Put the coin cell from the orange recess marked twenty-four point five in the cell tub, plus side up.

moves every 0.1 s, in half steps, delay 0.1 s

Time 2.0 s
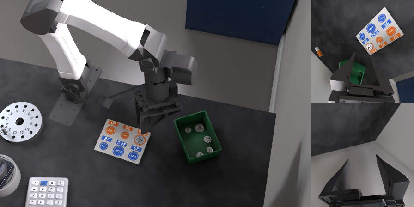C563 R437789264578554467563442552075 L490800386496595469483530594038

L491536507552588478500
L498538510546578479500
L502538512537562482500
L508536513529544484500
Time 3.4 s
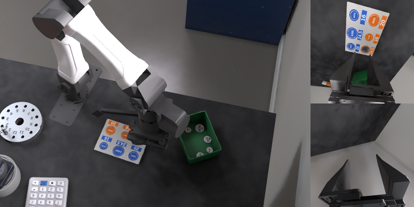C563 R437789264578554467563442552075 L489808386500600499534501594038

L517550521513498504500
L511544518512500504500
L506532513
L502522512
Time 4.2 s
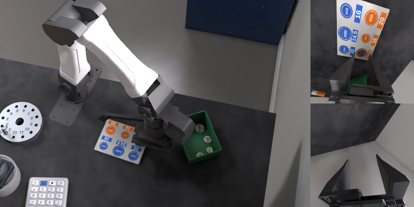C563 R437789264578554467563442552075 L490815388497600505532496595038

L493512495500500502500
L484514483497498506500
L483516483
L482520485
L483524493501498506500
L484528501503498507500
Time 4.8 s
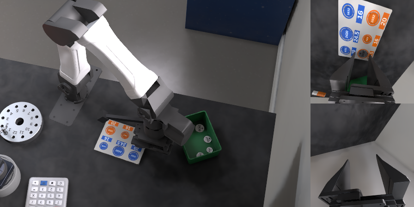C563 R437789264578554467563442552075 L489816386496600504532498595038

L485526504503498507500
hold
hold
L485526504503498507496
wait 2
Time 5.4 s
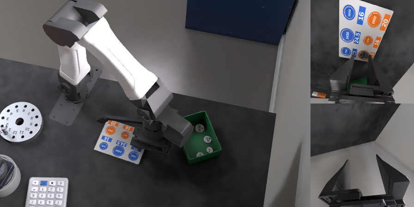C563 R437789264578554467563442552075 L489816386496600504532498595035

L485524504503498507496
hold
L485524504503498507496
hold
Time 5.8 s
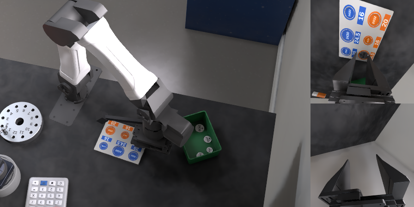C563 R437789264578554467563442552075 L489816386496600504532498595028

L487524504503498507496
hold
L487524504503498507496
hold
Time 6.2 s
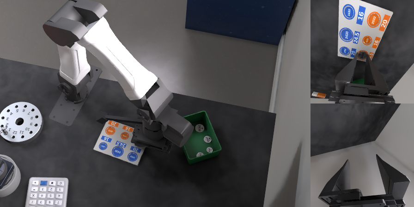C563 R437789264578554467563442552075 L489816386496600504532498595024

L487524504503498507496
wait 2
L496498499500498502500
L503476494496498497500
L503464492
L504454490
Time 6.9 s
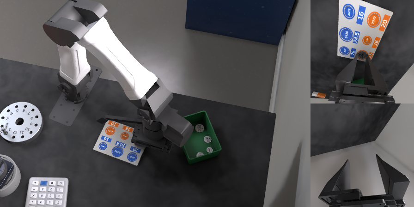C563 R437789264578554467563442552075 L489816386495600504532498595023

L508438489495496495500
L511426492497492495500
L532414491498480498500
L552410490500468500500
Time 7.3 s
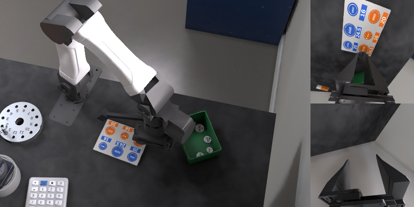C563 R437789264578554467563442552075 L491807385498600502530498595023

L574420492502456502500
L582446495505448507500
L579476503508444511500
L574492504508444513500
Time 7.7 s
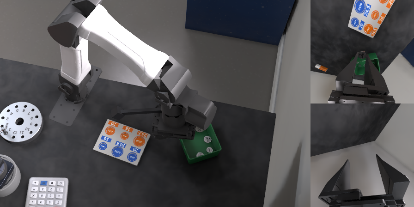C563 R437789264578554467563442552075 L504797382501600500513500599023

L578502505506442511500
L583508503505444509500
L576518504505448507500
L566528507505454507500
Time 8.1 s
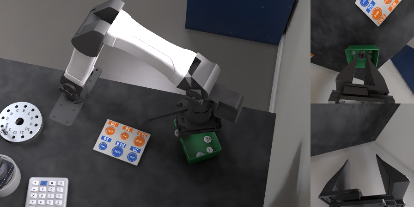C563 R437789264578554467563442552075 L518797383498600502486498599023

L545532507503464507500
L530530505503474505500
L516522503
hold
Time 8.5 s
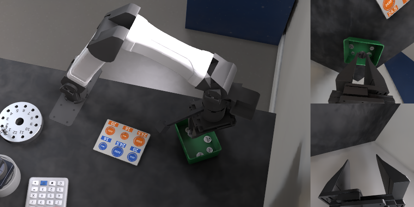C563 R437789264578554467563442552075 L523801384494600503473495596023

L511508498
hold
hold
L515534496498490498500
L519560493499486496500
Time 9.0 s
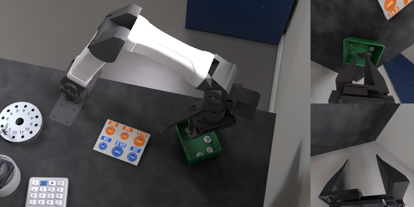C563 R437789264578554467563442552075 L523801384494600503471495596023

L517584495498484498500
L508596499
L504588503502488502500
L502570502500492502500
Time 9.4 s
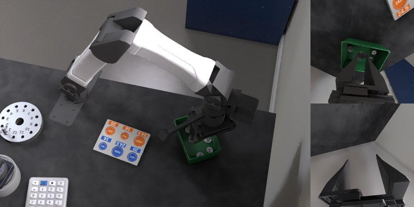C563 R437789264578554467563442552075 L524810384494600503467495594023

L506550503500494500500
L508538503
L505536505502496502500
L501536506
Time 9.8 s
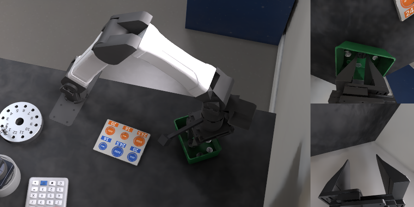C563 R437789264578554467563442552075 L524816384495600503466495594023

L499532508503496505500
hold
hold
L497524508503496505510
L497524508503496505508
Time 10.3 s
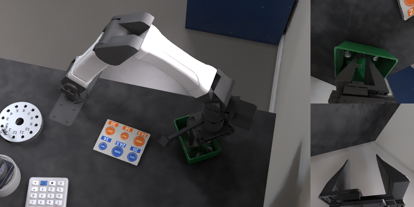C563 R437789264578554467563442552075 L524817384495600503466495594024

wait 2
L497520508
L497516508
L497504508
L499486508
L498462510505498495500
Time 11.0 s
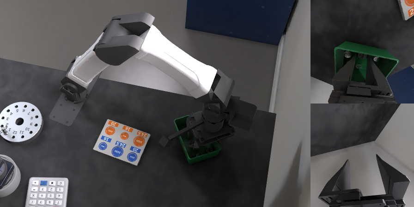C563 R437789264578554467563442552075 L524817384494600503466495594031

L498434510508504477500
L500414510509508455500
L499396506511514435500
L497396504512516425500
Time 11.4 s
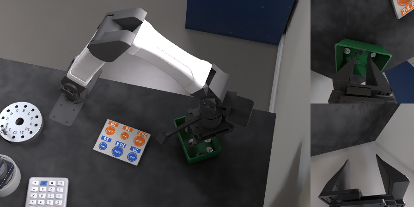C563 R437789264578554467563442552075 L523811385502600506467495594031

L500410502513516421500
L501424508515514421500
L499432516515514421500
L494430521515514419500
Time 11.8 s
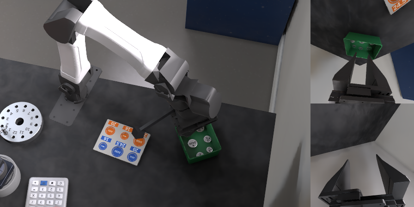C563 R437789264578554467563442552075 L518796385540591509478501597031

L488426526516514417500
L481426527515512421500
L479434527514510429500
L486446524511506445500
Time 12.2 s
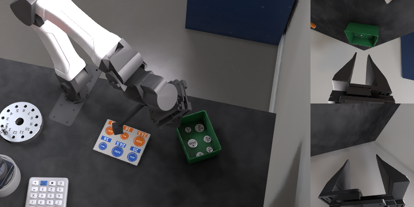C563 R437789264578554467563442552075 L513788388567574507486502599031

L497466520510500463500
L506480515
hold
hold
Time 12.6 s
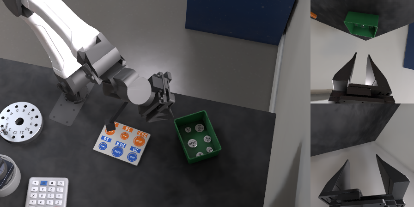C563 R437789264578554467563442552075 L512783390579561509488502599031

hold
hold
hold
hold
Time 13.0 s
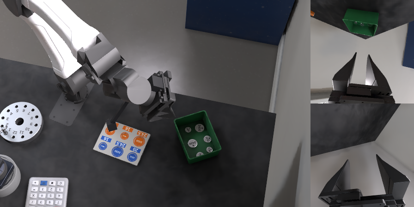C563 R437789264578554467563442552075 L512783390579560509487501599031

hold
hold
hold
hold
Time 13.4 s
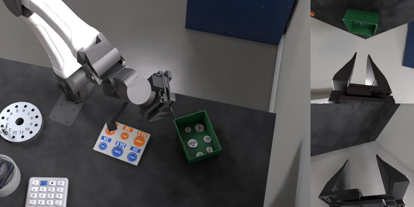C563 R437789264578554467563442552075 L512783390579560509487501599031

done
